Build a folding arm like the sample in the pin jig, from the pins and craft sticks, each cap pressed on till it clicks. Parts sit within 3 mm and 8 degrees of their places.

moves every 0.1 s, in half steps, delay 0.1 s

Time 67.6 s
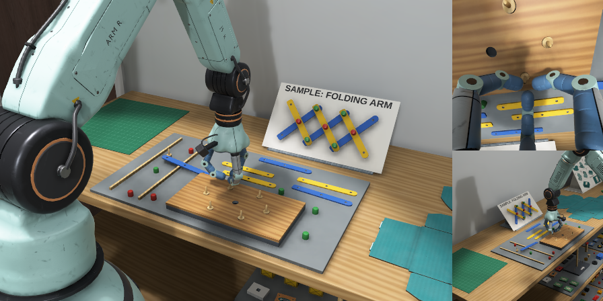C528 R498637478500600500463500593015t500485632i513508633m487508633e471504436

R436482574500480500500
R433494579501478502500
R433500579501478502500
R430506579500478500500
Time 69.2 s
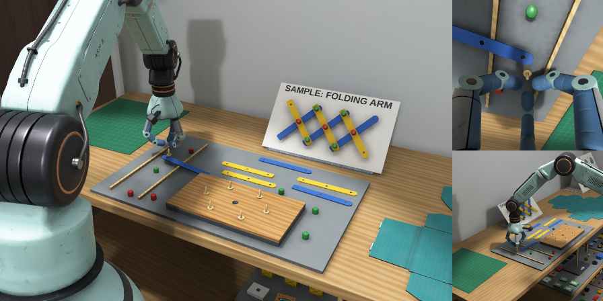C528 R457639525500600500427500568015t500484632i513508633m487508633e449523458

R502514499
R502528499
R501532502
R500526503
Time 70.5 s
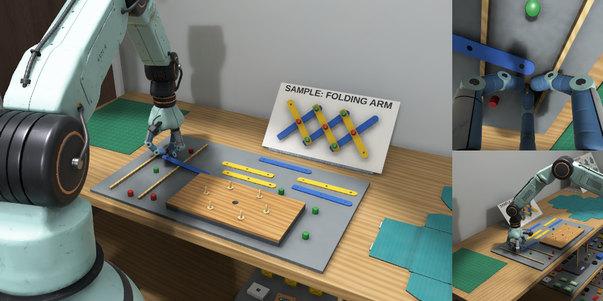C528 R457647525500600500427500568008t500488632i511506633m490506633e450528460

Rt500504500i495498500m505497499
Rt500500499i499500499m501499499
Rt500501498i497498497m504498497
Rt500503497i496497495m505497495
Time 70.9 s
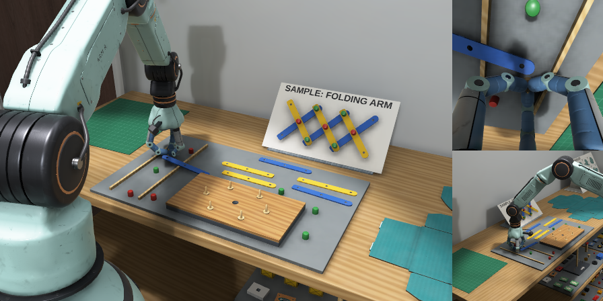C528 R457647525500600500427500568002t500491633i508505634m493504634e450528460

Rt500503498m504498496
R500494500i496498497m504498497
R502486499m503498498
R505478493
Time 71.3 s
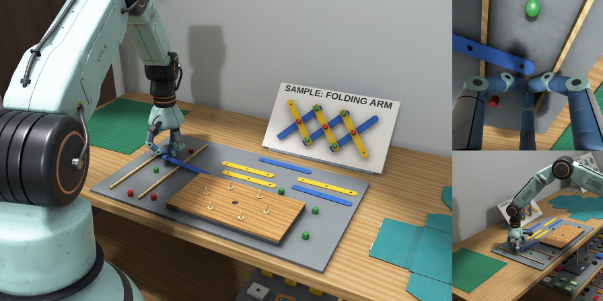C528 R457646525500600500427500568001t500491632i508504632m493504632e450527460

R510474484
R527474463
R542478441
R553484425
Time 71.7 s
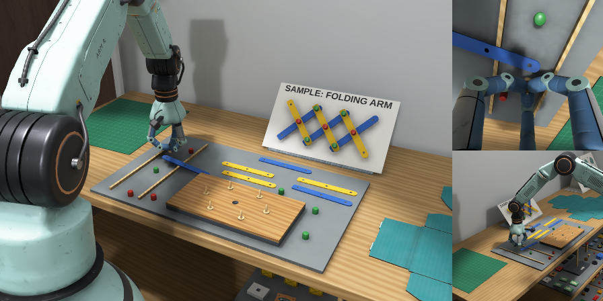C528 R460641521500600500427500568001t500491632i508504632m493504632e451521457

R556488420
R559490417
R559492417
R559494417
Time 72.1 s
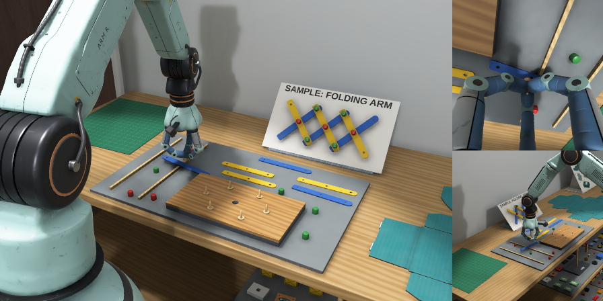C528 R472638504500600500427499568001t500491632i508504632m493504632e458511448

R559496417
R559498417
R559498417
R558500418
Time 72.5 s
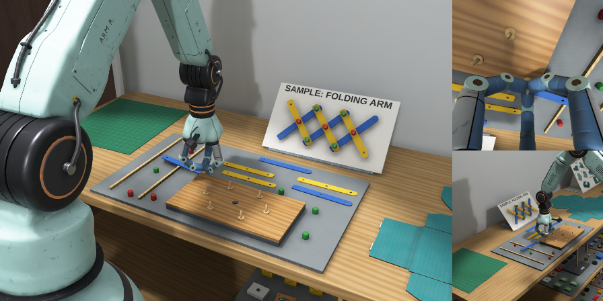C528 R485638485499600500427499568001t500491632i508504632m493504632e465505439

R557504421
R551506429
R542508441
R530510458
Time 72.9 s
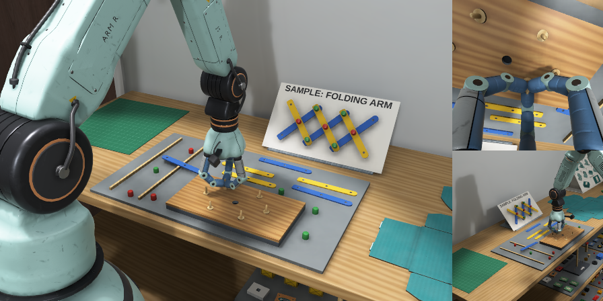C528 R498638468499600500427499568001t500491632i508504632m493504632e472502432

R517510474
R508508488
hold
hold
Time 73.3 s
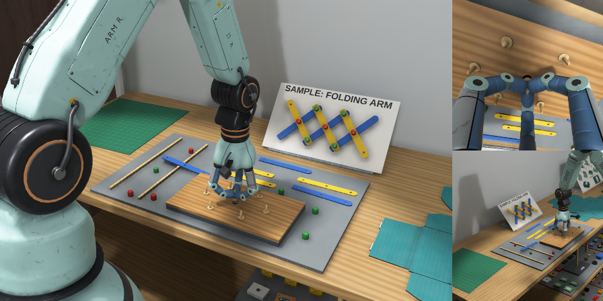C528 R502640462500600500427500568001t500491632i508504632m493504632e476502430

hold
R498504501i497498498
R500508503
R500510503
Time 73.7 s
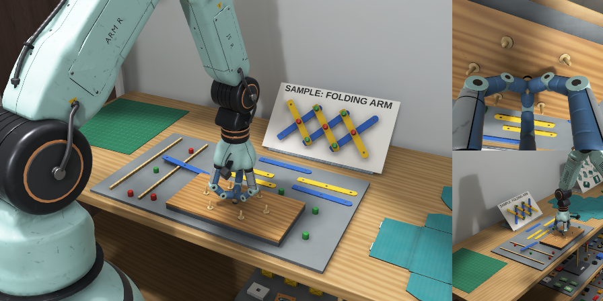C528 R502641462500600500427500568001t500491632i508504632m493504632e476502430

R500512500
R500510500
R500508500
R500506500
